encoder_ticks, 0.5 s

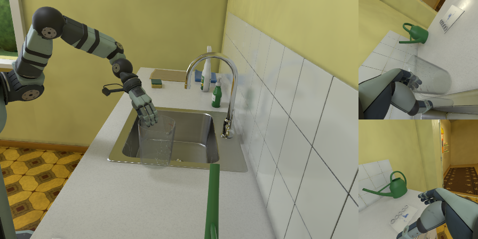R joints 149 42 79 132 65 12 60, 465 -66 1218, 45 74 -50, 85 -53 -3, 81, tips 13 -10 103, 18 89 104, 3 90 105, -11 90 102. L joints 144 3 -70 111 -67 4 -40, 460 465 1069, 23 22 -95, -96 21 -18, 42, tips 12 -11 104, 18 -65 105, 4 -66 105, -10 -70 102. Torso joints 703. Camera 1163 -71 1487, -65 64 -42, 68 73 7
3744,2528,2943,3545,2789,2184,2731,81,13,-10,103,18,89,104,3,90,105,-11,90,102,3690,2083,1255,3310,1290,2093,1593,42,12,-11,104,18,-65,105,4,-66,105,-10,-70,102,703

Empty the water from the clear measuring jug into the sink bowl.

3746,2529,2943,3546,2790,2183,2732,81,13,-10,103,18,89,104,3,90,105,-11,90,102,3591,2086,1399,3055,1377,2095,1782,27,16,-47,92,18,-45,100,4,-55,102,-11,-64,101,703
